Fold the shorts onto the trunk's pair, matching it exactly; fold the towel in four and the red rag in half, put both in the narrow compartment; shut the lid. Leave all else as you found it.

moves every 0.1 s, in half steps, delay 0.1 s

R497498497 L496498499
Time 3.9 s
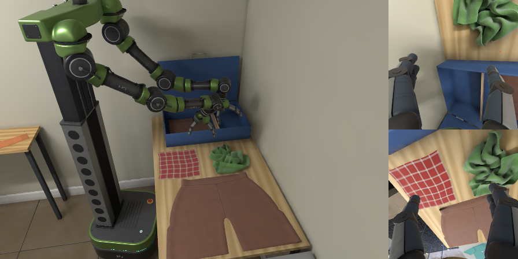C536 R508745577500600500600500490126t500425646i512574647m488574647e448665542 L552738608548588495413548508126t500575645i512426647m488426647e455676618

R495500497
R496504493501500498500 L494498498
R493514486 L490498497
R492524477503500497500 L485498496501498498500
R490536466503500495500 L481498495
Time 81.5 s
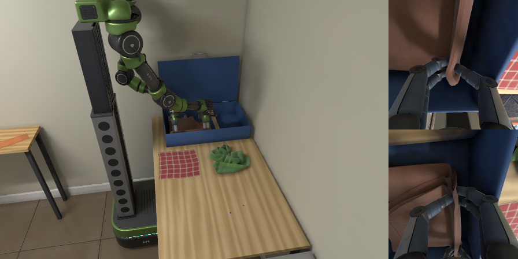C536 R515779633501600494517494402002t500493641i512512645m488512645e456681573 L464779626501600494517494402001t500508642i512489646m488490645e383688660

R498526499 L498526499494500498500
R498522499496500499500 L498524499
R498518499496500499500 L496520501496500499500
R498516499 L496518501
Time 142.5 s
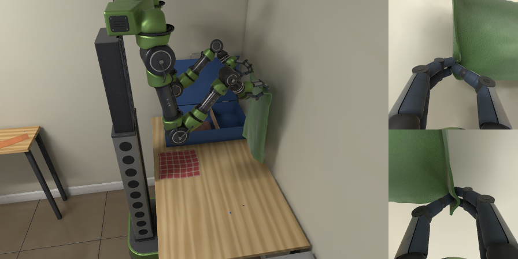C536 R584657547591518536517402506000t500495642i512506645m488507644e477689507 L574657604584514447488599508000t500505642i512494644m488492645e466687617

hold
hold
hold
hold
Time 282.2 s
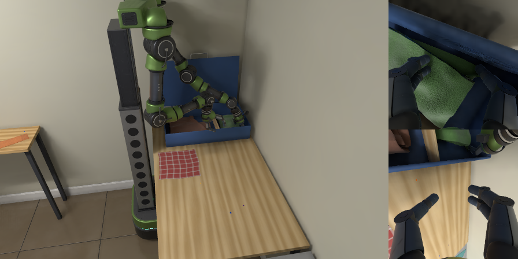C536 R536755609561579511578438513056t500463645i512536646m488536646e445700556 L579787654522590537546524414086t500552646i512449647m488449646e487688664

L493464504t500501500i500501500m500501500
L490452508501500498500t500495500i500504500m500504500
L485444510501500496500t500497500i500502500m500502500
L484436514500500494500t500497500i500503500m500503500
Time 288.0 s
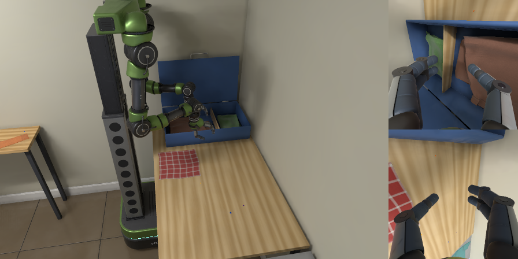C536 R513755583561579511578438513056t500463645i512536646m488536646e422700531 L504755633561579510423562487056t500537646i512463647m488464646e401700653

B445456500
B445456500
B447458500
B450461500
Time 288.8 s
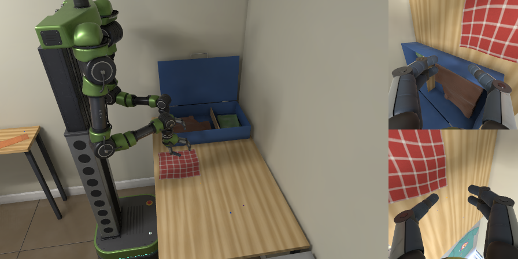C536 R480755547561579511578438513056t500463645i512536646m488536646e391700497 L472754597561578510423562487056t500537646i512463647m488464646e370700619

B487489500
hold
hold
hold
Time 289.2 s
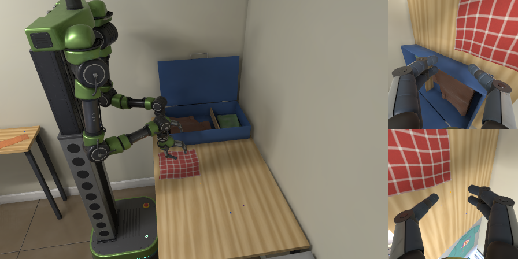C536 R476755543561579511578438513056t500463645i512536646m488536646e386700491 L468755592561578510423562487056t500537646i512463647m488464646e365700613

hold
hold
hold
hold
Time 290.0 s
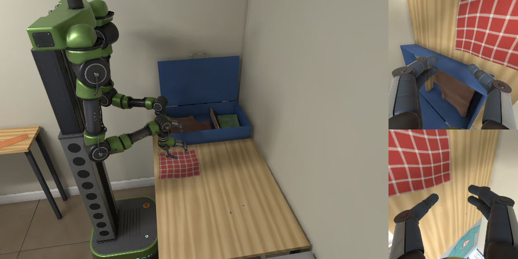C536 R477755543561579511578438513056t500463645i512536646m488536646e386700491 L468755593561579510423562487056t500537646i512463647m488464646e365700613

R496514499498500508500 L498514499498500508500m500501500
R495528497498500516500t500504500i500497500m500497500 L497528497498500516500t500496500i500503500m500503500
R495542497496500522500t500502500i500498500m500498500 L497540497496500522500t500498500
R495552495495500528500t500504500i500497500m500497500 L497552495497500528500t500496500i500503500m500503500
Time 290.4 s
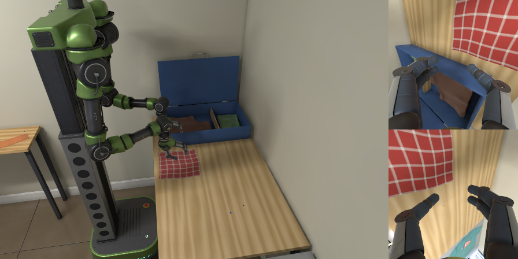C536 R477757543557582510581442514053t500465645i512535646m488534646e387700492 L468758593557582509420558487053t500535646i512465647m488465646e366700612

R495560495494500531500t500500501i500500501m500499500 L497558497496500532500t500499500i500501500m500501500
R493562496493500533500t500503500i500497500m500497500 L499560498495500534500i500501500m500501500
R495560497494500531500t500499500i500499500m500499500 L499560498493500533500t500501500
R495556497494500530500m500501500 L499556498494500531500
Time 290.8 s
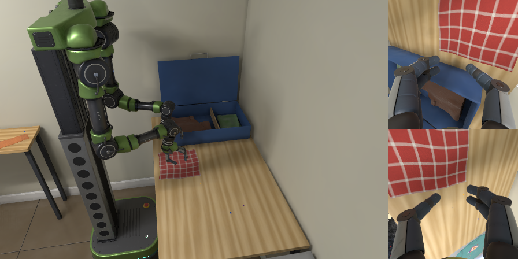C536 R476768542540591507590459515048t500467645i512532647m488532647e395701498 L468768592540591507410541485050t500534646i512467647m488467647e377701609

R495552497495500528500t500499500m500501500 L497552497494500530500i500501500
R493548496495502528500 L496548499495500528500
R495548497495500528500 L498548499495500528500
R497546497495500528500 L500548500497500526500
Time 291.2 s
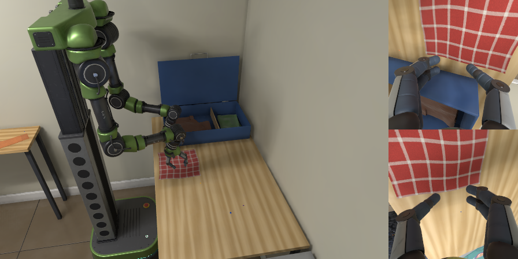C536 R475776542528596504595472516050t500466645i512532647m488533647e401701501 L467776592527596504405528484050t500534646i512467647m488467647e384701608

R497546497495500526500i500499500 L501546498497500526500t500499500
R499544498496500524500t500501500m500499500 L499544498496500524500m500501500
R498542499496500522500 L498540499496500522500
R500538500496500522500 L500538500496500522500
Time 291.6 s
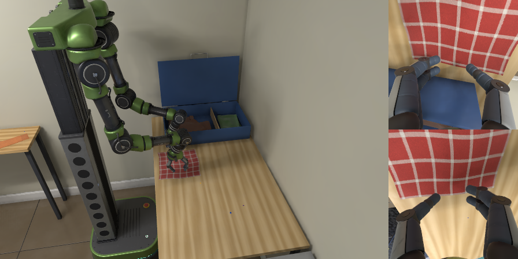C536 R474783541514599502598486517049t500466645i512532647m488533647e409700505 L467783592514599502402514484049t500533646i512467647m488467647e394700606

R498534499497500520500 L500536500497500520500
R498530499497500518500 L500532500497500518500
R500526500498500514500 L500526500496500514500
R500522500 L500520500
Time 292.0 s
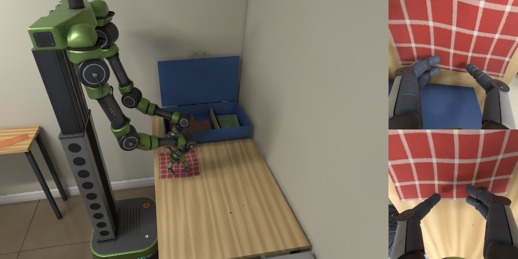C536 R474789541503600500599497517048t500467645i512532647m488532647e417699509 L467789592503600501401503484049t500533646i512467647m488468647e404698605

R498516499 L498516499499500504500
R496512499499500502500 L498514499
R498508499 L496510499
hold
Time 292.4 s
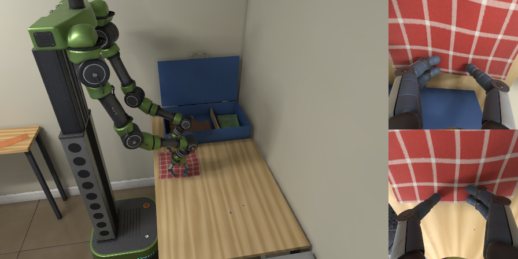C536 R474792541500600500599500517048t500467645i512532647m488532647e421698511 L467792592500600500401500484049t500533646i512467647m488468647e408697605

hold
Ri500501500 Li500501500
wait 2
R498504499 L498504499
R498506499501500498500 L498506499501500498500
Rt500504500i500497500m500497500 Lt500495499i500504499m500503500
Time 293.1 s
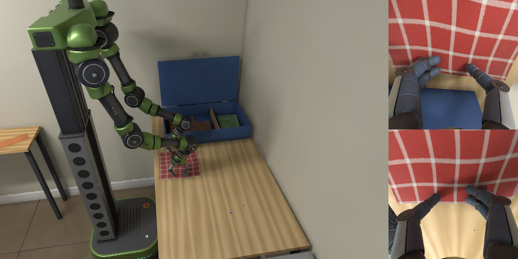C536 R474792541500600500599500517048t500467645i512531646m488532646e422697511 L467792592500600500401500484048t500533646i512468647m488468646e408697605

Rt500509498i500493499m500494499 Lt500490498i500507499m500507499
R498506499t500513497i500491498m500491498 Lt500487497i500509498m500509498
Rt500513497i500490498m500490498 Lt500487497i500510498m500510498
Rt500508499m500493499 Lt500493499i500507499m500507499
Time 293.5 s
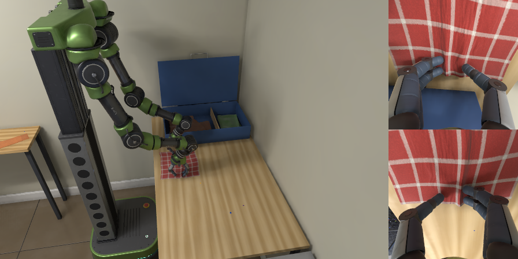C536 R474793542501600500599499517032t500476643i512525645m488525645e422697511 L467793592501600500401501484031t500523643i512475645m488474645e408697605

Rt500502501m500496501 Lt500498501i500503501m500504501
Ri500499501m500499501 Lt500501501m500501501
Rt500496502i500503502m500503502 Lt500505502i500497502m500498502
Rt500492503i500506502m500505502 Lt500508502i500495501m500495501
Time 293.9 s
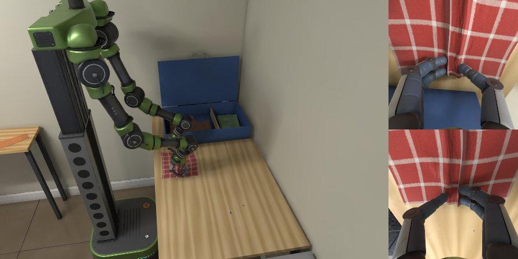C536 R474793542501600500599499517022t500481643i512520645m488521645e422697511 L467793592501600500401501484023t500519643i512479645m488479645e408697605

Rt500491502i500507501m500506501 Lt500508502i500494501m500495501
Rt500491502i500506501m500506501 Lt500508502i500494501m500495501
Rt500492502i500505501m500506501 Lt500508502i500495501m500495502
Rt500492502i500504501 L496504501i500496501
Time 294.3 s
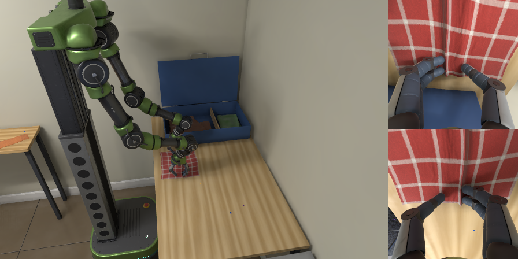C536 R474792542501600500599499517033t500475644i512526646m488525646e422697511 L467792592501600500401501484033t500524644i512474646m488475646e408697605

Rm500504501 Lt500507502
Rt500500501i500499500m500499500 Lt500500501i500501500m500501500
Rt500505499i500495499m500496499 Lt500495499i500505499m500504499
Rt500509497i500492498m500492498 Lt500491497i500508498m500507498
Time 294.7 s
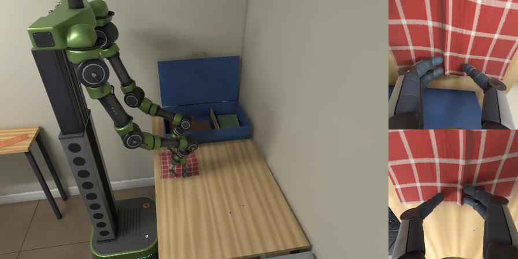C536 R474792542501600500599499517037t500474645i512527647m488527646e422697511 L467792592501600500401501484036t500527645i512473647m488474647e408697605

Rt500511497i500491498m500492498 Lt500491497i500507498m500507498
Rt500507499i500495499 Lt500495499i500504499m500504499
Rt500501501m500498501 Lt500499501i500501501m500501501
Ri500500501 Lt500501501
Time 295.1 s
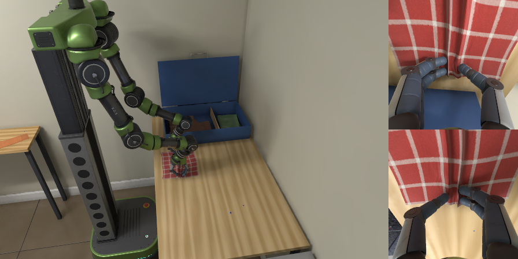C536 R475793542501600500599499517019t500484643i512519645m488520644e422697511 L467793592501600500401501484021t500518643i512480645m488480644e408697605

Rt500497501i500501501m500501501 Lt500502501
Rt500494502i500503501m500502501 Lt500502501
Ri500502501m500502501 Lt500500501i500501500m500501500
Rt500495502
Rt500498501m500501501 Lt500496499i500504499m500504499
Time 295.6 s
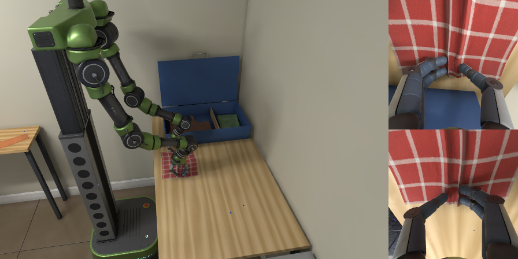C536 R474793542501600500599499517022t500481644i512520646m488520645e422697511 L467793592501600500401501484022t500519644i512480646m488480645e408697605

Rt500504499i500496499m500497499 Lt500491497i500507498m500508498
Rt500509497i500492498m500493498 Lt500492498m500507499
Rt500510497i500492498m500492498 Lt500496499i500504500m500504500
Lt500500501i500501501m500501501
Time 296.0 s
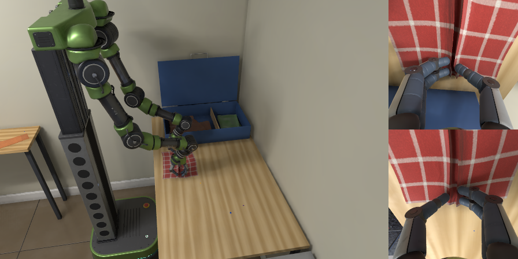C536 R474793542501600500599499517013t500486642i512516645m488517644e422697511 L467793592501600500401501484008t500511642i512486644m488487644e408697605

Rt500503500i500497500m500496500 Lt500502501m500499501
Rt500500501 Lt500503502i500498501m500498501
Rt500500501i500498500 Lt500506503i500496502m500496502
Rm500498500 Lt500502501i500499501m500498501
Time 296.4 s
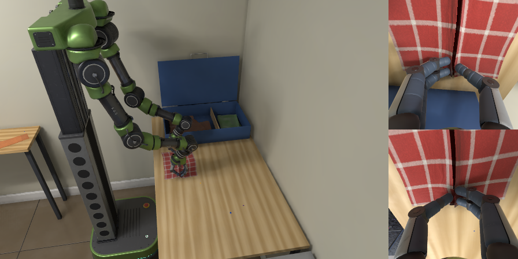C536 R474793542501600500599499517005t500491642i512512644m488513644e422697511 L467793592501600500401501484010t500513644i512485645m488486645e408697605

Rt500501500i500498500 Lt500498500i500502500m500502500
Rt500503499i500496499m500496499 Lt500493497i500506498m500506498
Rt500505499i500495499m500495499 Lt500489495i500509497m500509497
Rt500509497i500492498m500492498 Lt500487494i500511496m500511496
Lt500491496
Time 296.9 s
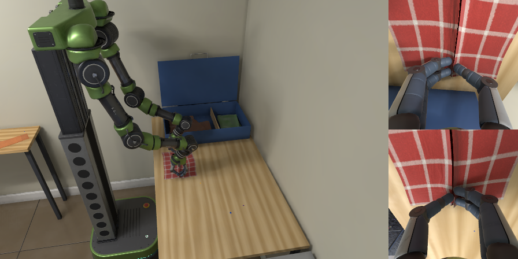C536 R474793542501600500599499517000t500493641i512509644m488510644e422697511 L467793592501600500401501484000t500508641i512490644m488490644e408697605

Rt500510496i500491497m500492498 Lt500489495i500510496m500510496
Rt500509496
Rt500512494i500489496m500490496 Lt500486493i500512495m500512495
Lm500513495
